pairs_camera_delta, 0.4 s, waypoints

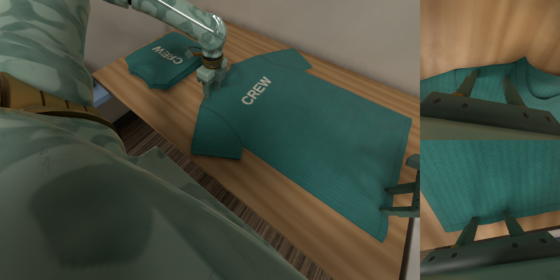R 492 166 391, 0 46 89, 64 -68 35, 57. L 9 -194 577, 1 47 88, 64 -68 35, 56. Base. Head 40 62. Camera 439, 0 -46 -89

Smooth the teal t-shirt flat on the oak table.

R: position x=+0 y=+2 z=+4 grip=-1 | L: position x=+0 y=+2 z=+4 rotation rx=+0.0 ry=+0.0 rz=+0.0 | base forward=+0 left=+0 turn_left=+0.0
